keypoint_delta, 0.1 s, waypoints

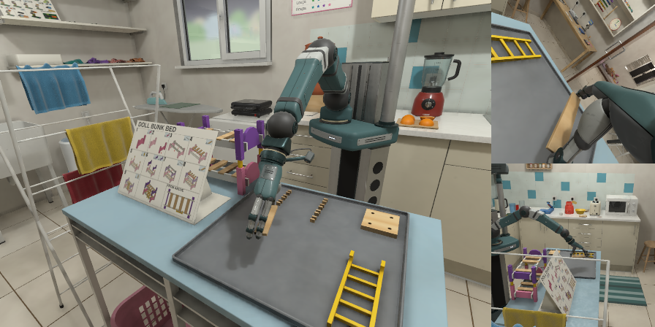R 32 361 530, -13 99 4, -36 -1 -93, 96, tips 15 -19 118, 21 113 120, 3 125 118. Base. Camera 462, -2 37 93, 100 4 0

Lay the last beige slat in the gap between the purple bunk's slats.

R486412536501500501501501501t501508503i499492503m500500500 B500500499
